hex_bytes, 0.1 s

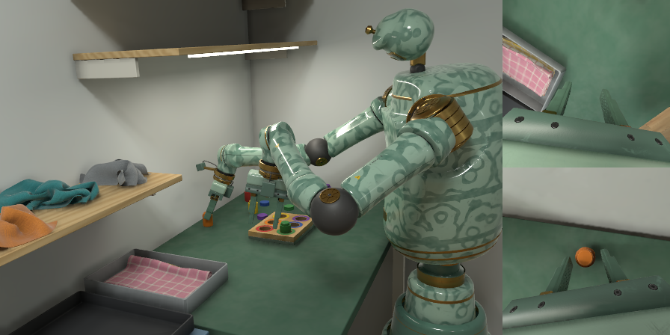R -168 535 1576, -41 91 2, 7 0 100, 51. L 8 429 1180, -21 98 2, 97 21 -12, 51. Base. Camera 579, -1 24 97, 100 5 0

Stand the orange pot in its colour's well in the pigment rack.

80080180680080080089E8008008008008008008A7800800800
